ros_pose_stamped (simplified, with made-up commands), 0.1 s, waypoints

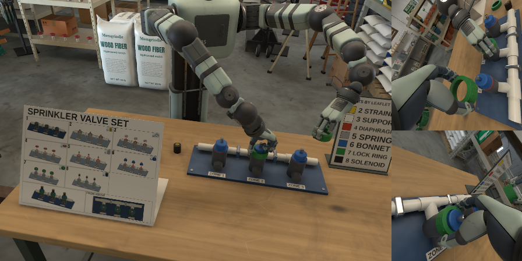R 554 33 98, 0 -1 -100, -4 100 -1, 67, tips 13 -1 105, 20 79 106, 5 79 106, -8 34 55. L 634 195 199, 1 0 -100, -36 93 -1, 54, tips 13 -6 105, 20 -73 105, 5 -72 105, -8 -35 51. Base. Camera 1171 -449 707, -76 30 -58, 33 94 4
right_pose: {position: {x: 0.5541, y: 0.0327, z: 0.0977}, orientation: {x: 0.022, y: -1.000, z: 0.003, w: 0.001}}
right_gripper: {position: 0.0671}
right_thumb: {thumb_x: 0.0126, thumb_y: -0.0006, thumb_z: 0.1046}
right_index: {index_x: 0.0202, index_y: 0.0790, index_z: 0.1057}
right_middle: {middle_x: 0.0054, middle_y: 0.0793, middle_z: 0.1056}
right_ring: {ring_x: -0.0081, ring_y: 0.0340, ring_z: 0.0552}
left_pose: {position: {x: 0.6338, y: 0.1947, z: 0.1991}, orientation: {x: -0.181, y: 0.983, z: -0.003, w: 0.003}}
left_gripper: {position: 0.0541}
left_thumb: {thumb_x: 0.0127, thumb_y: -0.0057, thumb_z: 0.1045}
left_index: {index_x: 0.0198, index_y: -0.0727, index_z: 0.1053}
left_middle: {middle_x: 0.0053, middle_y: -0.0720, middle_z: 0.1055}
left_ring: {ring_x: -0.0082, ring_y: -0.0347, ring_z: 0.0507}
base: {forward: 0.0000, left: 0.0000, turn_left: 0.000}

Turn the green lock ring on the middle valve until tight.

right_pose: {position: {x: 0.5535, y: 0.0328, z: 0.0974}, orientation: {x: 0.166, y: -0.986, z: 0.004, w: 0.005}}
right_gripper: {position: 0.0606}
right_thumb: {thumb_x: 0.0126, thumb_y: 0.0034, thumb_z: 0.1046}
right_index: {index_x: 0.0202, index_y: 0.0750, index_z: 0.1057}
right_middle: {middle_x: 0.0054, middle_y: 0.0753, middle_z: 0.1056}
right_ring: {ring_x: -0.0082, ring_y: 0.0340, ring_z: 0.0549}
left_pose: {position: {x: 0.6339, y: 0.1954, z: 0.1989}, orientation: {x: -0.182, y: 0.983, z: -0.003, w: -0.002}}
left_gripper: {position: 0.0388}
left_thumb: {thumb_x: 0.0129, thumb_y: -0.0126, thumb_z: 0.1045}
left_index: {index_x: 0.0195, index_y: -0.0710, index_z: 0.1054}
left_middle: {middle_x: 0.0049, middle_y: -0.0677, middle_z: 0.1043}
left_ring: {ring_x: -0.0082, ring_y: -0.0347, ring_z: 0.0508}
base: {forward: 0.0000, left: -0.0007, turn_left: 0.000}
